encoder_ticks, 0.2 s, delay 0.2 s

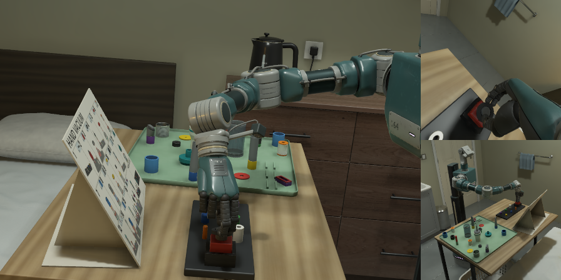R joints 81 6 -83 64 101 -63 -38, 574 169 96, -2 -4 -100, 0 100 -4, 23, tips 16 28 123, 24 66 125, 7 67 125, -10 43 56, -22 42 51. Torso joints 646. Base. Camera 881 1192 615, -24 -92 -31, -97 23 7
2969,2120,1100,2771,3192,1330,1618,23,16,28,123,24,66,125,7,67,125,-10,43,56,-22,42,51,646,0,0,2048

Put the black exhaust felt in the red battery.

2951,2116,1097,2758,3184,1339,1605,18,16,29,124,23,63,125,6,65,125,-10,43,56,-21,42,52,646,0,0,2048
